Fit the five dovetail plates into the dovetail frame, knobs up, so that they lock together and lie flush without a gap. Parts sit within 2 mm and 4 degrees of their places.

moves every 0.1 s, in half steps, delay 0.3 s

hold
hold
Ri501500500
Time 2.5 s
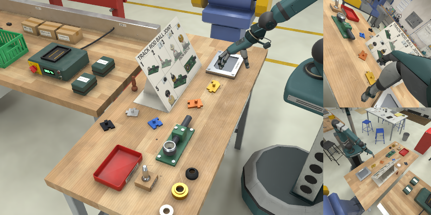C542 R572697535500600499400500507096t515488623i523605624m506606625e674596533

Ri502500500m501500500
Rm502500500
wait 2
Ri501500500
hold
Rt500501500i501499500m500499500
R487506480500494500500t500511501i500485501m500488500
R467514448500484500500i500485501
R452520427500478500500t500515501i500487500m500488500
R449522417500478500500t500513500i500489500m500488500
R450520414500478500500t500513500i500488500m500488500
R454520411500478500500t500513500i500487500m501488500
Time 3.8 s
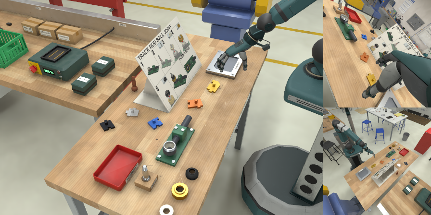C542 R569698530500600499400500501084t515496624i524593626m506597625e670595533

R456520409499480502500t500512500i500488500m501488500
R459518408499480502500t500510500i500488500m500488500
R471514428499486502500t500509500i500495500m500488500
R487506463t500509500i500495500m500495500
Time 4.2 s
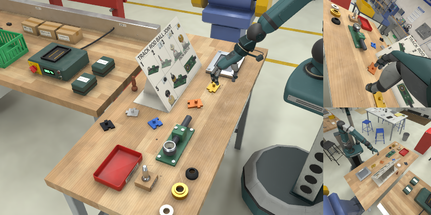C542 R558703514501600500401501485056t515511624i524580625m506584625e655596532

R499500487t500503500i500497500m500495500
Rt500503500m500497500
R501500498500500500500t500502499m500497499
Rt501511498i499495499m500494498
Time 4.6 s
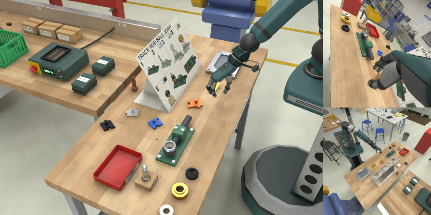C542 R551706501500600500403500476033t515523624i524570625m507570625e646599528

Rt500503499i500498499m500498499
Rt500508498i499495499m500496499
Rt499496501i500502500m500502501e494494498
R500502500i500503501e490488498
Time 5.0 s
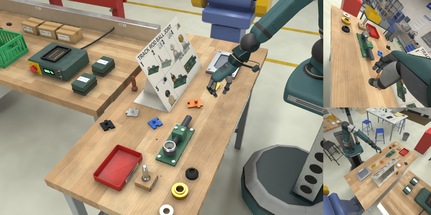C542 R551706500500600500403500476024t515527624i524567625m507567625e646599528

Re486486497
Re484484496
Re483480495
Re479476494
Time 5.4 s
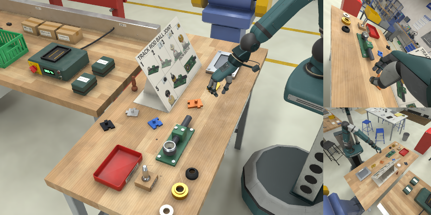C542 R551705500500600500403500476021t515529624i523565625m507566625e645597528

Re474474494
Re473472493
Re471472493
Re469472492
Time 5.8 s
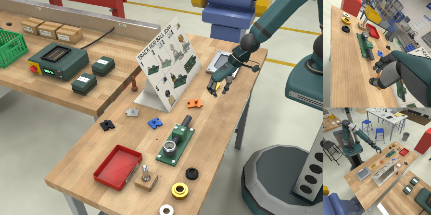C542 R551706500500600500403500476025t515527624i523567625m507566625e641593527

Re467472491
Re467472491
Re467474491
Re467476491
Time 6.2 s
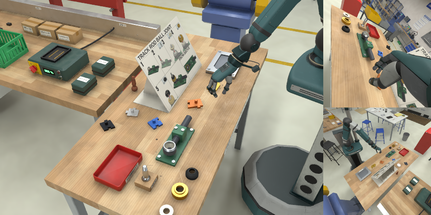C542 R551706500500600500403500476025t515527624i523567625m507566625e635587525

Re467476491
Re467478491
Re467478491
Re467480491
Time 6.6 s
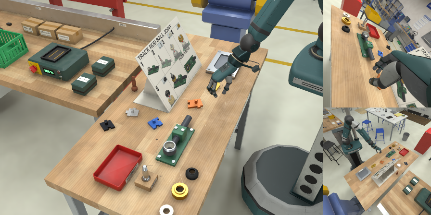C542 R551706500500600500403500476025t515527624i523567625m507566625e628582523

Re467480491
Re473484493
Re477486493
R500498500e483490495
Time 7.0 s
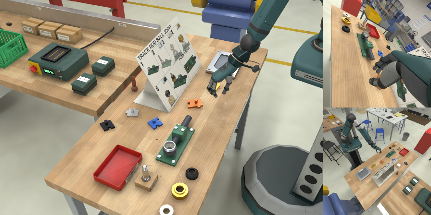C542 R551706500500600500403500476025t515527624i523567625m507566625e621577522

Re484490496
hold
R500498500e493494497
hold
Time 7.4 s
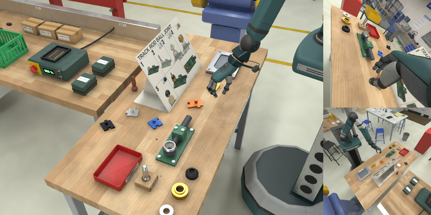C542 R551706500500600500403500476025t515527624i523567625m507566625e616574520

hold
hold
hold
hold
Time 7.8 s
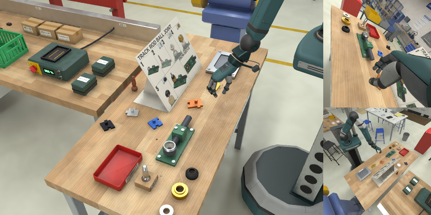C542 R551705500500600500403500476025t515527624i523567625m507566625e614573520

B500500497
B500500491
B500500482
B500500474
R501500503 B500500466
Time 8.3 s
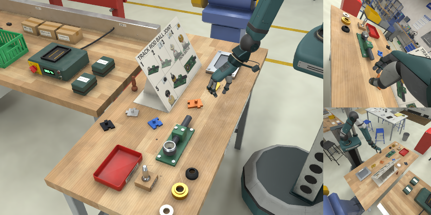C542 R551706501500600500403500476025t515527624i523567625m507566625e614573520

B500500459
B500500452
B500500446
R499498502 B500500440
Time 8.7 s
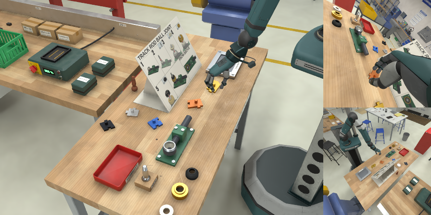C542 R550706512500600500401500484025t515527624i523567625m507566625e614573525

B500500434
B500500430
B500500425
B500500421
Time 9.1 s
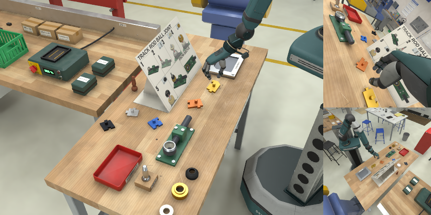C542 R550705533500600500400500501025t515527624i523567625m507566625e615573535

B500500418
B500500417
R502500501 B500500415
B500500415
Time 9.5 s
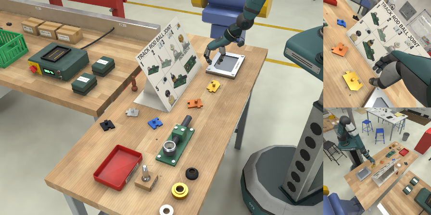C542 R555705562500600500403500523025t515527624i523567625m507566625e619573549

B500500414
B500500415
B500500417
B500500419
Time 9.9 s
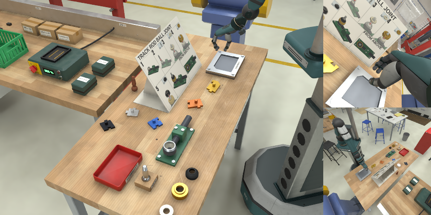C542 R568706592500600500411500546025t515527624i523567625m507566625e627573563

B500500422
B500500426
B500500431
B500500437
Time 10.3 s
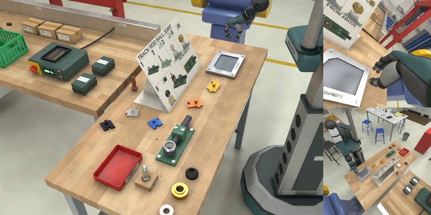C542 R588706617500600500425500566025t515527624i523567625m507566625e638573575

R500500500 B500500442
B500500448
B500500455
B500500462
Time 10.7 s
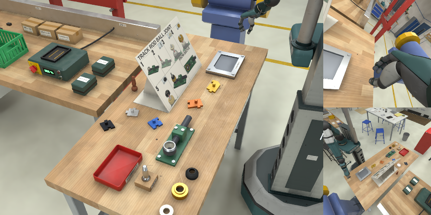C542 R608706633500600500440500580025t515527624i523567625m507566625e649573582

B500500469
R500500500 B500500477
R498500499 B500500485
hold
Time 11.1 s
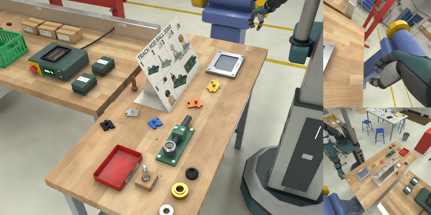C542 R623706641500600500451500587025t515527624i523567625m507566625e657573586

B497500499
B490500501
B481500501
B473500502
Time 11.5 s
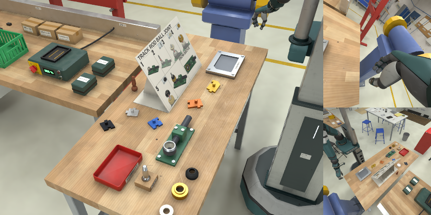C542 R627706643500600500454500589025t515527624i523567625m507566625e660573587

B465500503
B458500503
B450500503
B444500503
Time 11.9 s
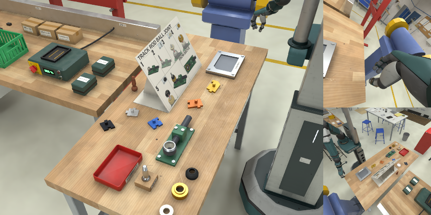C542 R623706635500600500454500589025t515527624i523567625m507566625e657573581

R499498497 B439500503
B435500504
B432500504
B429500504
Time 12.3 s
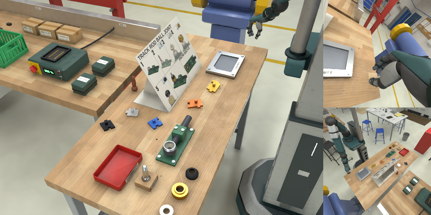C542 R613706615500600500453500588025t515527624i523567625m507566625e648573562

B428500504
B427499505
B428499504
B430500502
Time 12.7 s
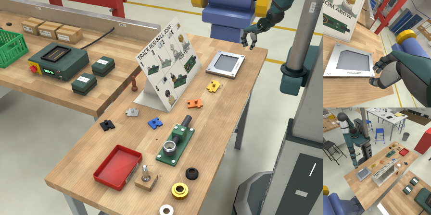C542 R599706588500600500452500588025t515527624i523567625m507566625e636573536

B433500501
B437500504
B442500504
B447500503
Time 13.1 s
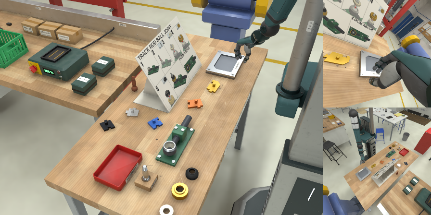C542 R586705559500600500451500587025t515527624i523567625m507566625e623573508

B453500503
B460500503
B468500502
B477500501
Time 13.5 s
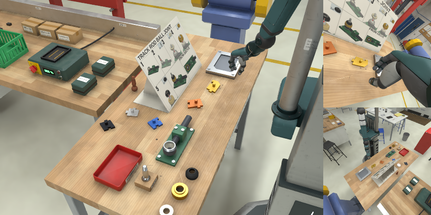C542 R576705537500600500450500587025t515527624i523567625m507566625e613573484

B485500500
hold
B499500503
B501500509
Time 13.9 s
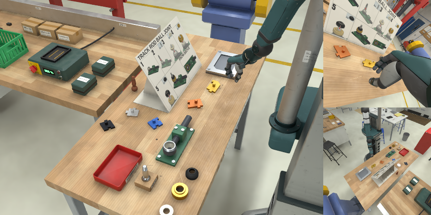C542 R570705525500600500450500586025t515527624i523567625m507566625e607573471

B502500516
B503500524
B503500531
R500500500 B503500538
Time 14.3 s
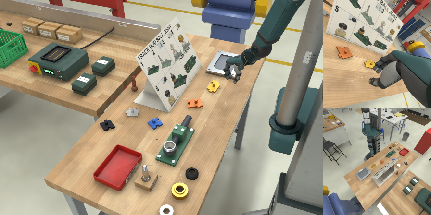C542 R568706523500600500448500586025t515527624i523567625m507566625e605573469

B504500544
B505500550
R500500500 B505500555
B505500561
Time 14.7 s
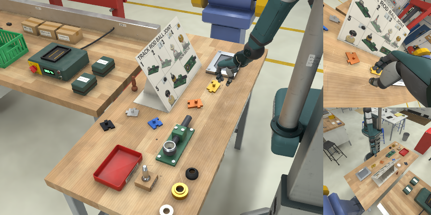C542 R557706518500600500440500580025t515527624i523567625m507566625e601573468

B506500567
R499500497 B507500571
B507500575
R500500500 B507500578
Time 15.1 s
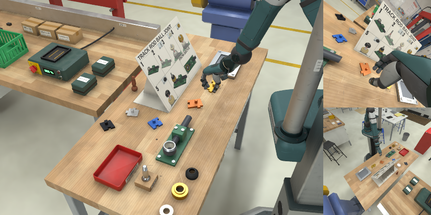C542 R540706507500600500428500569025t515527624i523567625m507566625e592573465

B507500581
B508500584
B508500586
R500500500500500500500 B508501587
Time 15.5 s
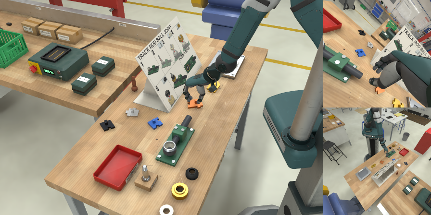C542 R521706487500600500414500551025t515527624i523567625m507566625e581573458

B508501587
B508501587
B508501586
B508501585
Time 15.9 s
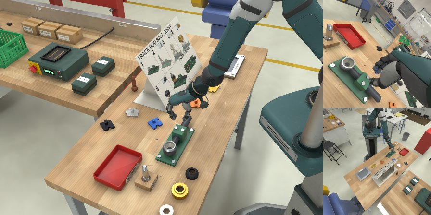C542 R506706461500600500404500528025t515527624i523567625m507566625e571573448

B508501583
B507501581
B507501577
B507501574
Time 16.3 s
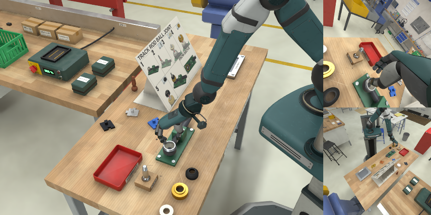C542 R497706432500600500400500503025t515527624i523567625m507566625e563573436

B506500569
B506500564
B506500559
B505500554
